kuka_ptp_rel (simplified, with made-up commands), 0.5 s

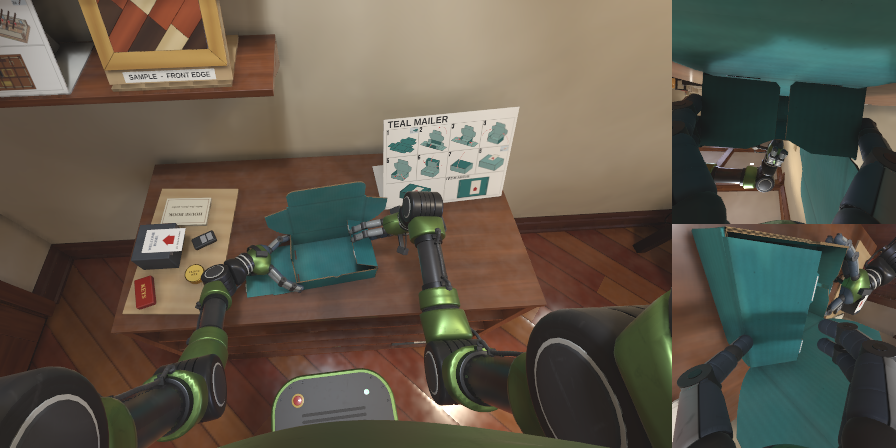R joints 4 2 92 6 -80 -98, 523 -139 123, 13 71 -69, -22 70 68, 72, tips 0 -44 145, 12 45 146, -12 45 146. L joints 7 6 53 93 -49 138, 503 62 41, 3 -91 -41, 100 4 0, 126, tips 0 88 137, 12 -87 138, -12 -90 136. Torso joints 711. Base. Camera 99 -7 960, 49 -6 -87, -11 -99 0

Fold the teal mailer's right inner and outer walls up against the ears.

R: PTP_REL {A1 0.86, A2 1.20, A3 -2.52, A4 1.19, A5 0.80, A6 -1.30}
R: GRIP(61.1)
R: SET_thumb({thumb_x 0.0, thumb_y -2.8, thumb_z 0.3})
R: SET_index({index_x 0.0, index_y -12.2, index_z -16.4})
R: SET_middle({middle_x 0.0, middle_y -12.2, middle_z -16.4})
L: PTP_REL {A1 0.00, A2 0.12, A3 -0.19, A4 0.03, A5 0.00, A6 -0.05}
L: SET_thumb({thumb_x 0.0, thumb_y 9.9, thumb_z -4.3})
L: SET_index({index_x 0.0, index_y -6.5, index_z -3.2})
L: SET_middle({middle_x 0.0, middle_y -5.7, middle_z -3.8})
